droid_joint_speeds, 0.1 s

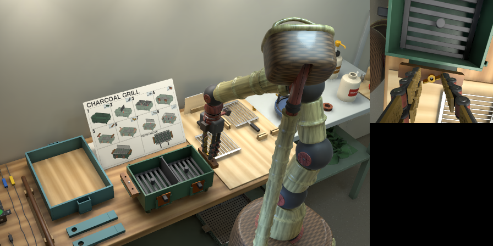R joints -4 -13 24 117 0 51 -87, 415 29 983, 0 0 -100, 100 3 0, 36. Torso joints 126. Base. Camera -554 1023 2216, 59 -52 -62, -63 -77 5

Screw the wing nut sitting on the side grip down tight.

[0.00, -0.01, 0.01, 0.00, -0.01, 0.01, -2.18, 0.73, 0.000, 0.000, 0.000, 0.00]
